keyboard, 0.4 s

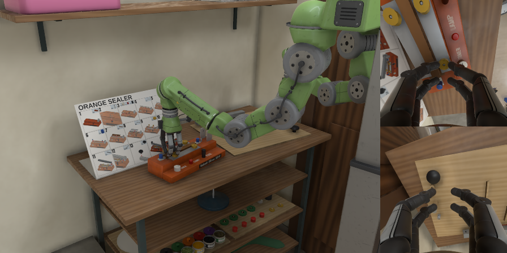R 467 581 1646, 0 100 0, -93 0 -36, 28, tips 18 -22 146, 18 22 146, -18 22 147, -18 -22 147. L -78 623 1259, 0 100 0, 43 0 -90, 15, tips 19 15 147, 18 -15 147, -18 -16 147, -18 16 146. Base. Camera 716, 0 38 92, 100 1 0

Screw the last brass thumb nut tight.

L> d9 f1 s7 q48 x1
